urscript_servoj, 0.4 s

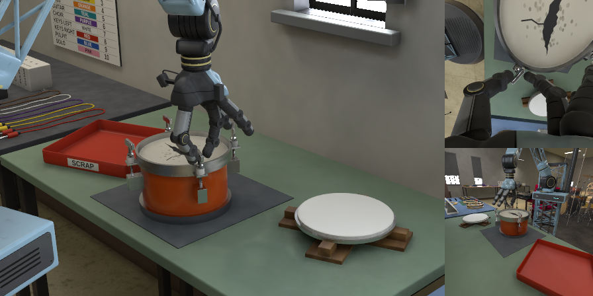R joints 40 28 38 116 -25 44 22, 627 -94 980, 0 0 -100, 99 -16 0, 20, tips 0 -23 176, 30 125 157, 0 20 179, -30 124 157. Torso joints 496. Camera -557 -877 1555, 79 49 -37, 52 -86 -3
servoj([0.7002, 0.4937, 0.6611, 2.0171, -0.4373, 0.7678, 0.3812])
rq_move(221)
set_thumb([0.000, -0.023, 0.176])
set_index([0.030, 0.125, 0.157])
set_middle([0.000, 0.020, 0.179])
set_ring([-0.030, 0.124, 0.157])
set_torso([0.496])

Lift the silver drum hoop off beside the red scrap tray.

servoj([0.7165, 0.4672, 0.6856, 2.0008, -0.4104, 0.8072, 0.3429])
rq_move(223)
set_thumb([0.000, -0.022, 0.175])
